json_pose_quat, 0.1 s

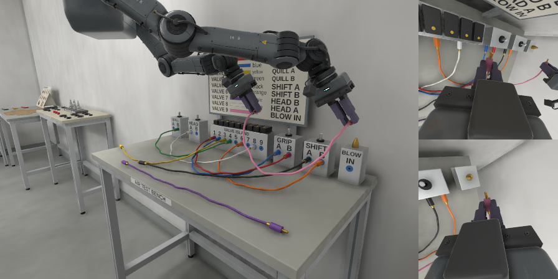R 747 -437 206, 50 -23 -83, 55 -66 51, 13. L 545 -190 208, 49 -21 -85, 56 -67 49, 14. Base. Camera 311 -1080 344, 7 96 -26, 100 -8 -3
{"right": {"position": [0.747, -0.437, 0.206], "rotation": [0.209, 0.889, 0.354, 0.200], "gripper": 0.013}, "left": {"position": [0.545, -0.190, 0.208], "rotation": [0.194, 0.892, 0.357, 0.197], "gripper": 0.014}, "base": [0.000, 0.000, 0.000]}

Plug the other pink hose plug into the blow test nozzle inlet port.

{"right": {"position": [0.746, -0.437, 0.206], "gripper": 0.000}, "left": {"gripper": 0.000}}
